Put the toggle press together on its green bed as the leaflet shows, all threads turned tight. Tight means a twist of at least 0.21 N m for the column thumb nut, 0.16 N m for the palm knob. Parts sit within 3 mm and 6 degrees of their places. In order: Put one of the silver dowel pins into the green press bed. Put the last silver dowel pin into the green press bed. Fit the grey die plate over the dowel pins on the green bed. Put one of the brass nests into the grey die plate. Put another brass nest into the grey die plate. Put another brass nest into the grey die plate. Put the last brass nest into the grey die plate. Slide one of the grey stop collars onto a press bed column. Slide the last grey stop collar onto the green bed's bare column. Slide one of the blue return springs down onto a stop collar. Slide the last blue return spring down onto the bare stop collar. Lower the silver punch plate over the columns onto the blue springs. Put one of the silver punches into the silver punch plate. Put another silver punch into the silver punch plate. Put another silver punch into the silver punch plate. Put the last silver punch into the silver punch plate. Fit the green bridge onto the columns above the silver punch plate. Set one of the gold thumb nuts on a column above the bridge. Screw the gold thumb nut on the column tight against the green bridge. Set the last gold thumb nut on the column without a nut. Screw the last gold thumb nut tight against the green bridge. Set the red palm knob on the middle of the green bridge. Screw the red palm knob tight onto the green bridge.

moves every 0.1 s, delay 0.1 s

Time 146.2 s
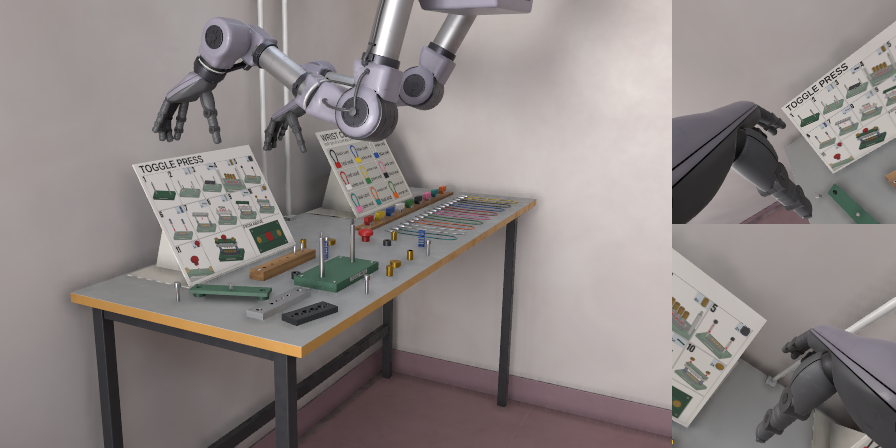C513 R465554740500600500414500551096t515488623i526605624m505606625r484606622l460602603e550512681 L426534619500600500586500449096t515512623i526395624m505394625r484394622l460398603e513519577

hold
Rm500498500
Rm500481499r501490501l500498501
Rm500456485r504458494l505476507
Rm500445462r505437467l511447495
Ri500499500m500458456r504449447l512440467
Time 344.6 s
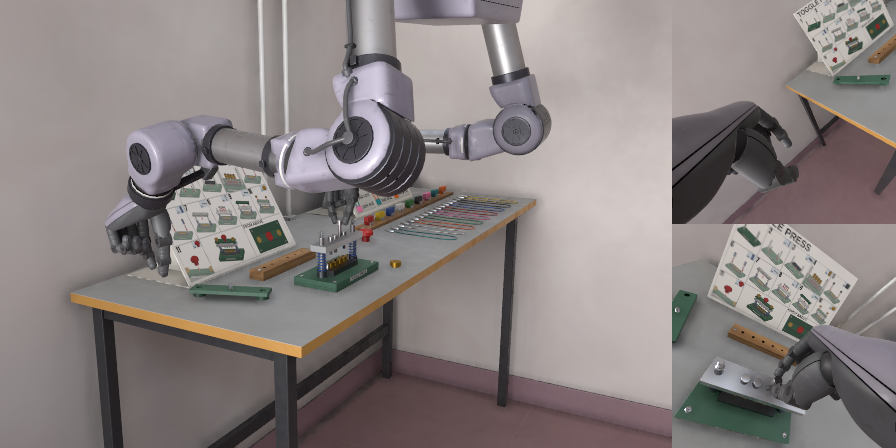C513 R502584649495600493424501565002t515533625i521557626m505544565r488542558l472540552e587526588 L428573518510599510571500430015t515475624i522433626m505456574r489460566l473462559e511520456

hold
R500511500
R500521500
R500518499
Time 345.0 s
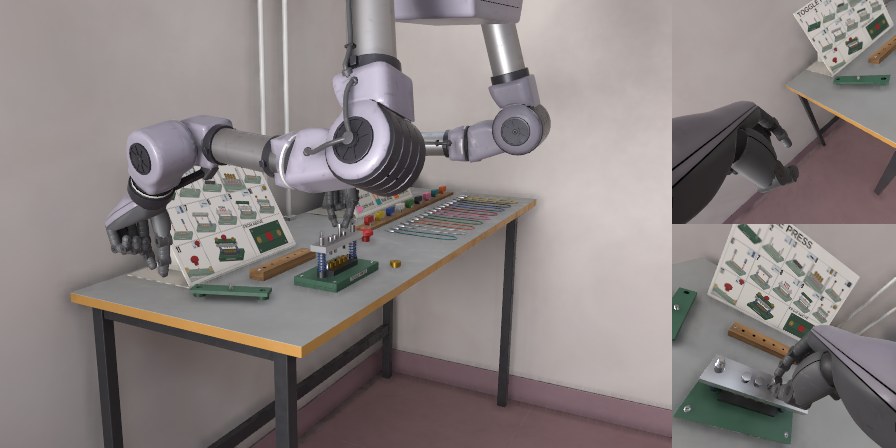C513 R502587649495600493424501565002t515533625i521557626m505544565r488542558l472540552e587526588 L428573518510599510571500430015t515475624i522433626m505456574r489460566l473462559e511520456

R500507499
R500502500
hold
hold
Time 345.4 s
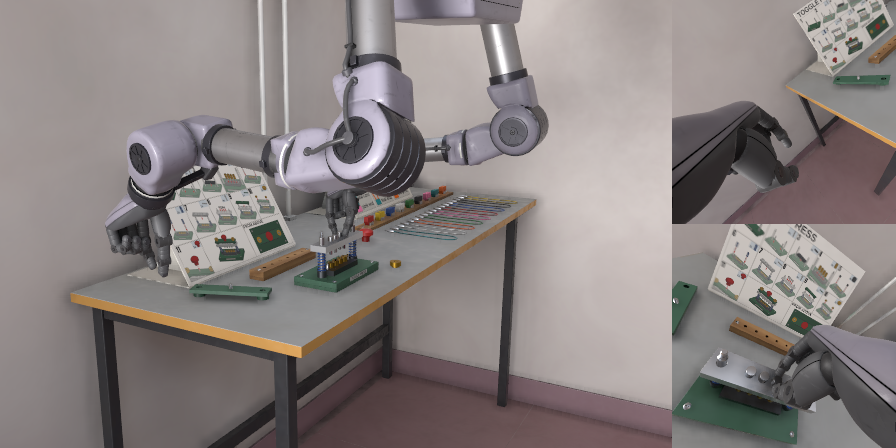C513 R502591649495600493424500565002t515533625i521557626m505544565r488542558l472540552e586527587 L428573518510599510571500430015t515475624i522433626m505456574r489460566l473462559e511520456

hold
R500499500t501504499i500496499 L496507504500506501500t500503500i500497500
Rt499500500i500499500 L493515509499512502500t500507500i501493500
Rt500499500i500501500 L490519511499515502500t500510500i501490500
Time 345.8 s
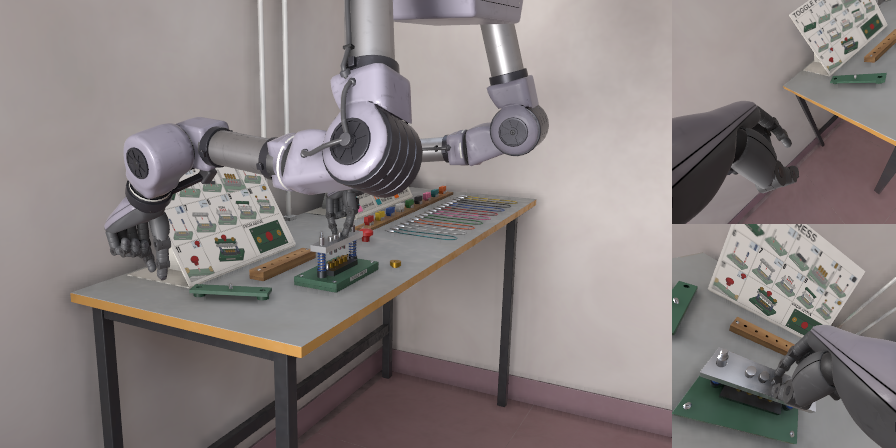C513 R502590649495600493424500565003t515533625i521557626m505544565r488542558l472540552e586527588 L427575519510599509567500426017t515476624i522431626m505456574r489460566l473462559e510521457

R500498500 L491520511499517502500t500509500i501491500
R500496500t501499500i500501500 L491519510500516502500t500506500
R500493500i500501500 L492515510500513502500
R500491500t500495500i500505500 L496509506500507501500
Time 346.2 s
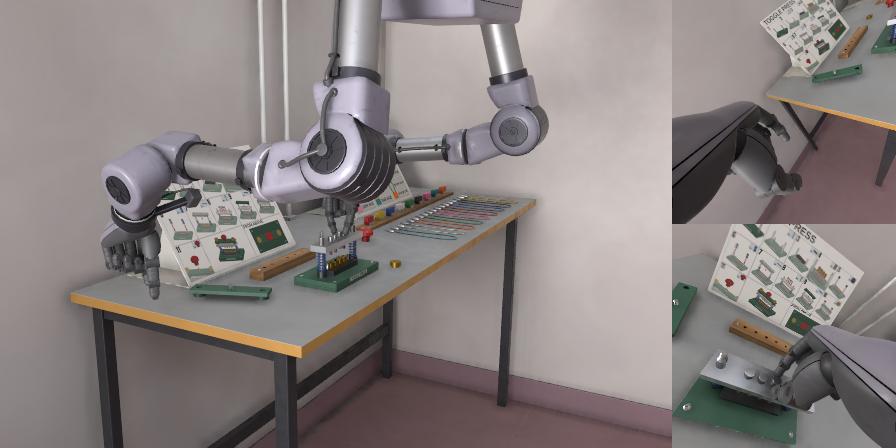C513 R502589649495600493424500565005t515532625i521559626m505544565r488542558l472540552e586527587 L424583523508599506548502412032t515486624i523421626m505456574r489460566l473462559e503524464

R501489500500499500500t500493500i501508500m500499505r500499504l500499504
R501487500499494500500t500495500m500499507r500499505
R501486500499489501500t500498500m500499507r500499506l500499505 L500500500
R500484501499485501500m500500505r500499505l500499504
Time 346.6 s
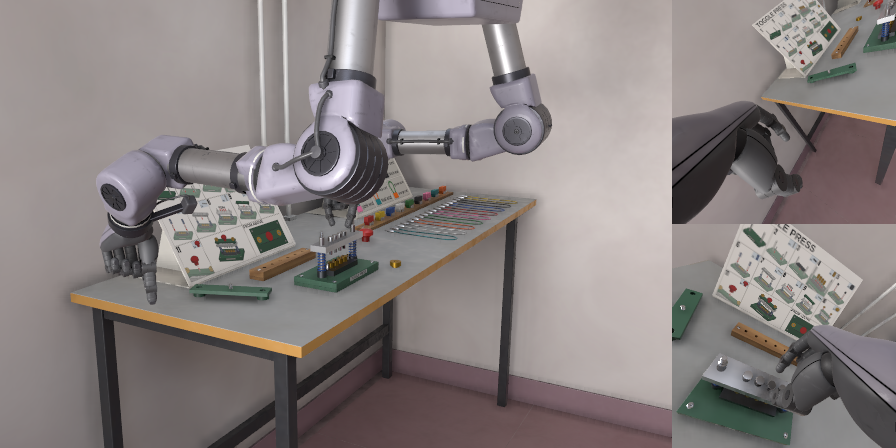C513 R502585648495600492422501562014t515526625i522565626m505543569r488541561l473539555e588526589 L423585524508600506545502411033t515486624i523421626m505456574r489460566l473462559e501525467

R501483500498483501500t500501500
R501482500498482501500
R502483500498483501500l500500501
R501484499498485501500
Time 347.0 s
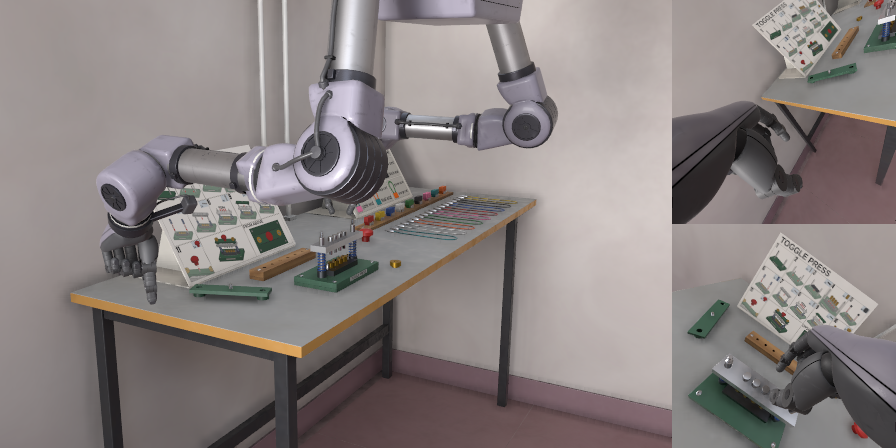C513 R502577648496599489408500539014t515526625i522567626m505543574r489540566l473538559e594524599 L423585524508600506545502411033t515486624i523421626m505456574r489460566l473462559e501525467

R501487499498488501500
R501492499498493500500
R501497500499497500500
hold
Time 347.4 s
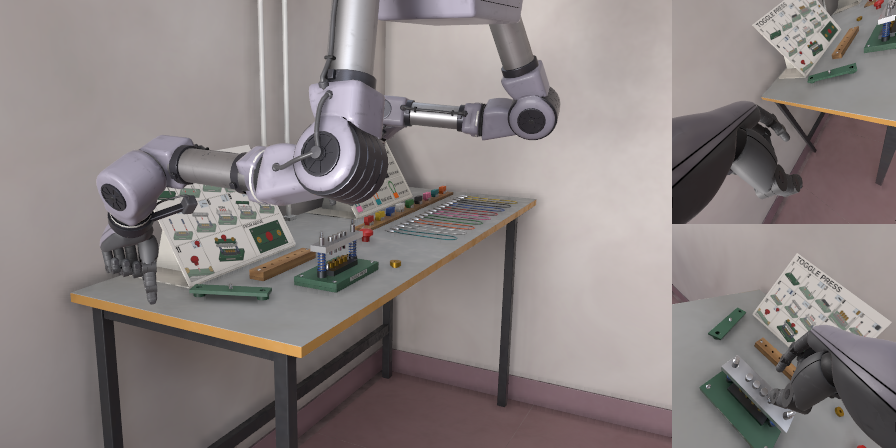C513 R503572648497599487403500525014t515527625i522567626m505543574r489540566l473538559e598521608 L423585525508600506545502411033t515486624i523421626m505456574r489460566l473462559e501525467

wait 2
Lt500503501i500496501m500500504
Lt500511501i501487501m500498520
Lt500519500i502482500m500477541
Lt500520499i502479498m500445545
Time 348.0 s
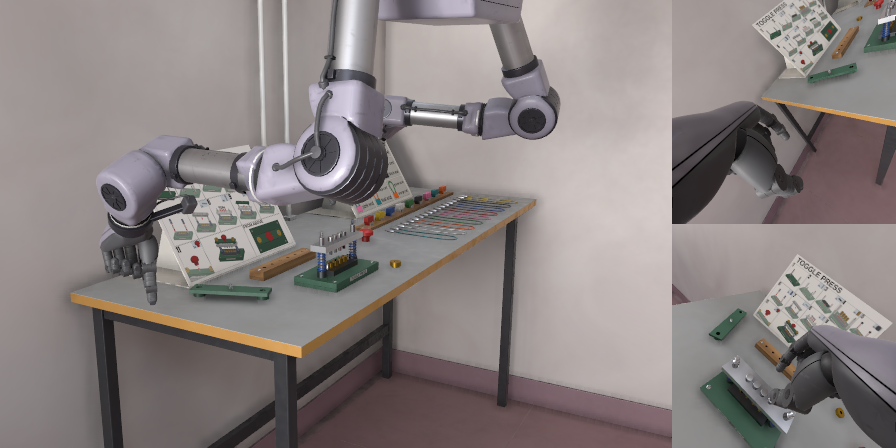C513 R503572648497599487403500525014t515527625i522567626m505543574r489540566l473538559e598520609 L423585524508600506545502411039t515490625i524416627m505457581r489460566l473462559e501525467

Lt500516498m500447529
Lm500464510
Lm500483500
Lm500491499
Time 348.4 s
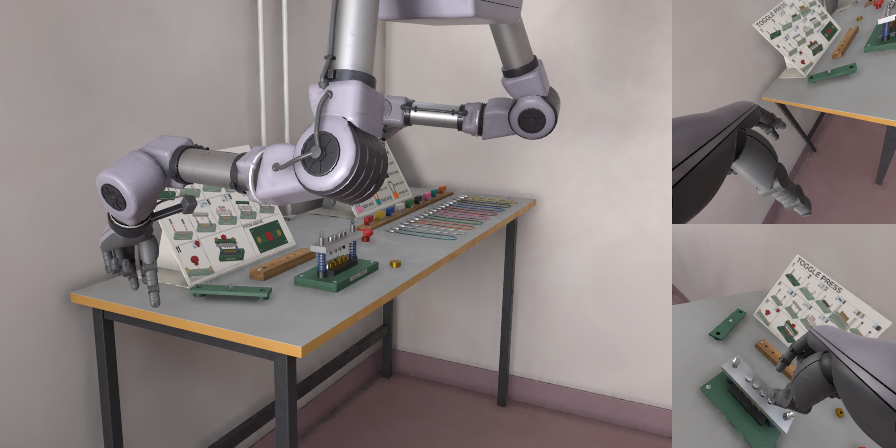C513 R503572648497599487403500525014t515527625i522567626m505543574r489540566l473538559e598520609 L423585524508600506545502411096t515511623i526395625m505402626r489460566l473462559e501525467

hold
hold
B500499500
B501492500
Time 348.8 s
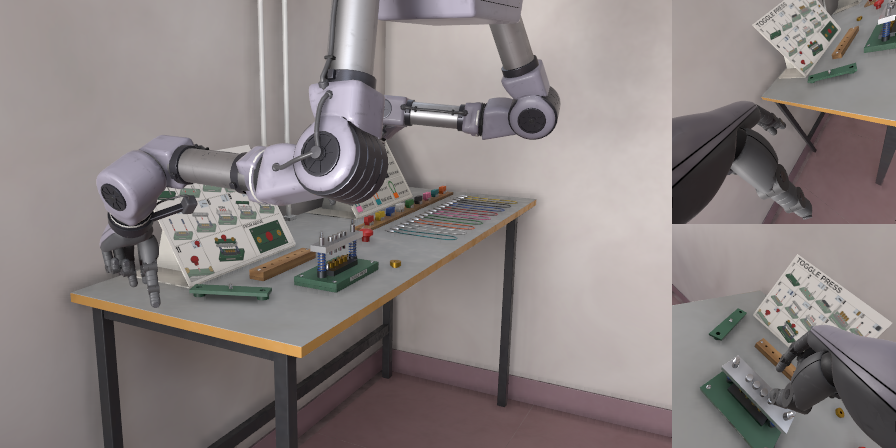C513 R503572648497599487403500525014t515527625i522567626m505543574r489540566l473538559e598520609 L423585524508600506545502411096t515512623i526395625m505394625r489460566l473462559e501525467

B503481500
B505469500
B506459500
B507450500
